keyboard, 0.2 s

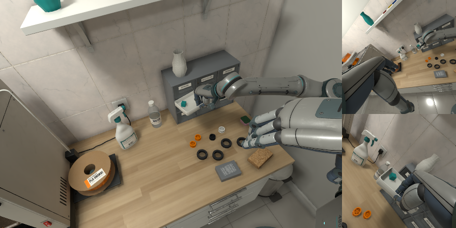R 62 582 579, -11 98 14, -64 -17 75, 0, tips 15 41 121, 20 55 121, 4 55 122, -13 53 119, -27 53 107. L 154 264 146, 0 100 0, 73 0 -69, 93, tips 15 10 122, 21 -103 119, 4 -105 123, -13 -106 119, -28 -102 98. Camera 861, -9 73 68, 99 12 0

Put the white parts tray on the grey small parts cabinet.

R> d34 r22 w22 e3
